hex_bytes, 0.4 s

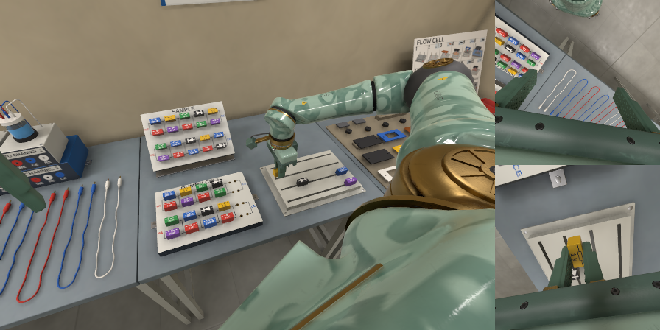R 103 505 461, 7 100 1, -31 1 95, 16. L -266 182 86, 0 100 0, -72 0 -69, 110. Base. Head -44 46. Camera 597, 0 72 69, 100 0 0

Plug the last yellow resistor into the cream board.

C699C97CB800800800FFF800800800800800800000800800800800800
